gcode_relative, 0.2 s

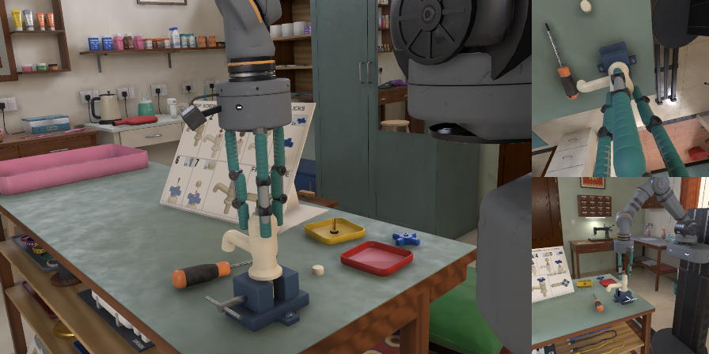R 530 24 141, -1 0 -100, -88 -48 1, 40. Base. Camera 24 435 365, 75 -62 -24, -65 -76 -6

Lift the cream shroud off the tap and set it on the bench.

G91 G1 X-0.1 Y0.0 Z3.8 A0.0 B0.0 C0.0 S32.7
